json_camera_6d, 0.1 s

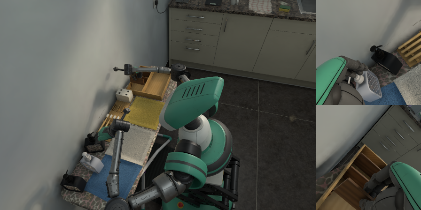R -169 -204 1542, 9 58 81, 22 -80 55, 2, tips 16 38 124, 21 55 126, 4 54 125, -12 52 121, -27 51 109. L -246 183 1054, 5 65 76, 95 20 -23, 96, tips 15 12 123, 21 -106 124, 4 -106 125, -13 -107 122, -28 -104 102. Base. Camera 1903, -5 -65 -76
{"right": {"position": [-0.169, -0.204, 1.542], "rotation": [-0.970, -0.129, 0.206, 0.224, -0.803, 0.553], "gripper": 0.002, "thumb": [0.016, 0.038, 0.124], "index": [0.021, 0.055, 0.126], "middle": [0.004, 0.054, 0.125], "ring": [-0.012, 0.052, 0.121], "little": [-0.027, 0.051, 0.109]}, "left": {"position": [-0.246, 0.183, 1.054], "rotation": [0.298, -0.737, 0.606, 0.953, 0.199, -0.227], "gripper": 0.096, "thumb": [0.015, 0.012, 0.123], "index": [0.021, -0.106, 0.124], "middle": [0.004, -0.106, 0.125], "ring": [-0.013, -0.107, 0.122], "little": [-0.028, -0.104, 0.102]}, "base": [0.000, 0.000, 0.000]}

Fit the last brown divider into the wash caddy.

{"right": {"position": [-0.169, -0.202, 1.546], "rotation": [-0.974, -0.107, 0.202, 0.201, -0.820, 0.536], "gripper": 0.000, "thumb": [0.015, 0.049, 0.120], "index": [0.021, 0.049, 0.123], "middle": [0.004, 0.052, 0.125], "ring": [-0.013, 0.051, 0.121], "little": [-0.027, 0.051, 0.109]}, "left": {"position": [-0.246, 0.183, 1.054], "rotation": [0.298, -0.737, 0.606, 0.953, 0.199, -0.227], "gripper": 0.096, "thumb": [0.015, 0.012, 0.123], "index": [0.021, -0.106, 0.124], "middle": [0.004, -0.106, 0.125], "ring": [-0.013, -0.107, 0.122], "little": [-0.028, -0.104, 0.102]}, "base": [0.000, 0.000, 0.000]}
